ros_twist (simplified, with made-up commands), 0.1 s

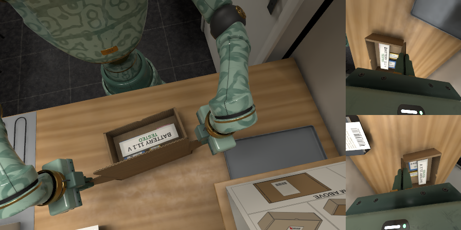R 575 -157 999, -2 18 -98, -100 -1 2, 2. L 577 181 998, -2 -17 -99, 100 -3 -2, 2. Base. Camera 681 84 1578, -33 6 -94, 35 94 -6

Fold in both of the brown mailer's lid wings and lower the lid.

right_twist: {linear: {x: -0.035, y: 0.002, z: 0.001}, angular: {x: -0.03, y: -0.07, z: -0.70}}
right_gripper: {position: 0.000}
left_twist: {linear: {x: -0.038, y: -0.002, z: 0.000}, angular: {x: -0.02, y: -0.10, z: 0.74}}
left_gripper: {position: 0.000}
cmd_vel: {linear: {x: 0.000, y: 0.000}, angular: {z: 0.00}}
